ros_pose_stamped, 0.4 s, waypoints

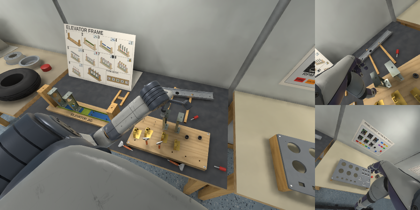R 391 -469 557, 0 0 -100, 100 0 0, 96, tips 15 -12 123, 21 106 124, 4 106 125, -13 107 122, -28 104 102. L 445 220 191, 1 0 -100, -96 -27 -1, 39, tips 14 -10 124, 15 -84 126, 6 -44 74, -10 -40 66, -22 -39 59. Base. Camera 112 42 699, 51 34 -79, 56 -83 0
right_pose: {position: {x: 0.3914, y: -0.4691, z: 0.5567}, orientation: {x: 0.707, y: 0.707, z: 0.000, w: 0.000}}
right_gripper: {position: 0.0960}
right_thumb: {thumb_x: 0.0150, thumb_y: -0.0120, thumb_z: 0.1231}
right_index: {index_x: 0.0211, index_y: 0.1056, index_z: 0.1242}
right_middle: {middle_x: 0.0040, middle_y: 0.1063, middle_z: 0.1253}
right_ring: {ring_x: -0.0125, ring_y: 0.1067, ring_z: 0.1216}
right_little: {little_x: -0.0281, little_y: 0.1044, little_z: 0.1022}
left_pose: {position: {x: 0.4445, y: 0.2201, z: 0.1913}, orientation: {x: -0.797, y: 0.604, z: -0.001, w: 0.003}}
left_gripper: {position: 0.0394}
left_thumb: {thumb_x: 0.0145, thumb_y: -0.0096, thumb_z: 0.1244}
left_index: {index_x: 0.0149, index_y: -0.0844, index_z: 0.1256}
left_middle: {middle_x: 0.0062, middle_y: -0.0437, middle_z: 0.0744}
left_ring: {ring_x: -0.0097, ring_y: -0.0400, ring_z: 0.0659}
left_little: {little_x: -0.0216, little_y: -0.0390, little_z: 0.0593}
base: {forward: 0.0000, left: 0.0000, turn_left: 0.000}

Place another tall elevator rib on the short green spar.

right_pose: {position: {x: 0.3916, y: -0.4695, z: 0.5565}, orientation: {x: 0.707, y: 0.707, z: 0.000, w: 0.000}}
left_pose: {position: {x: 0.4450, y: 0.2199, z: 0.1453}, orientation: {x: -0.799, y: 0.601, z: 0.000, w: -0.001}}
left_gripper: {position: 0.0392}
left_thumb: {thumb_x: 0.0145, thumb_y: -0.0097, thumb_z: 0.1244}
left_index: {index_x: 0.0150, index_y: -0.0842, index_z: 0.1256}
left_middle: {middle_x: 0.0062, middle_y: -0.0438, middle_z: 0.0744}
left_ring: {ring_x: -0.0098, ring_y: -0.0402, ring_z: 0.0659}
left_little: {little_x: -0.0214, little_y: -0.0390, little_z: 0.0594}
base: {forward: 0.0000, left: 0.0001, turn_left: 0.000}
